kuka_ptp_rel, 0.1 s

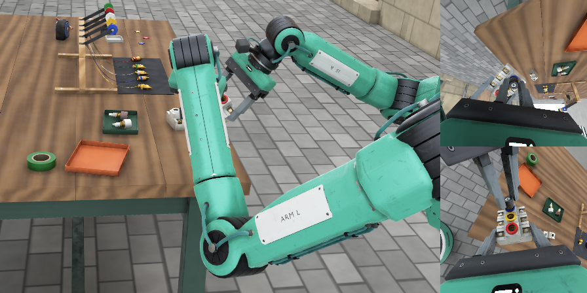R joints 60 18 -52 96 -129 83 -35, 677 12 152, 41 41 -82, 90 -3 44, 70. L joints 42 10 -17 99 -132 99 150, 673 83 163, 34 -56 -75, 90 43 9, 22. Torso joints 591. Camera -167 980 657, 59 -68 -43, -72 -68 9

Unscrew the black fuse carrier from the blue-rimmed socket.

R: GRIP(57.8)
L: GRIP(36.7)
